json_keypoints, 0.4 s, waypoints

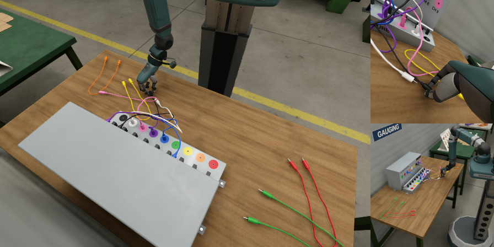R 443 -227 835, 6 8 -100, 76 -65 0, 3, tips 15 34 124, 16 59 126, 6 44 74. Camera 929 135 1447, -51 -20 -83, -35 94 -1
{"arm": {"points": [435.1, -235.9, 954.4, 434.3, -219.5, 835.0, 451.3, -234.2, 834.9], "thumb": [15.0, 33.7, 124.4], "index": [15.6, 58.8, 125.8], "middle": [6.4, 43.6, 74.3]}}

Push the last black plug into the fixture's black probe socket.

{"arm": {"points": [436.4, -224.0, 953.1, 426.6, -221.0, 833.1, 443.7, -231.3, 833.1], "thumb": [15.0, 36.2, 124.3], "index": [16.0, 56.1, 125.1], "middle": [6.4, 43.7, 70.7]}}
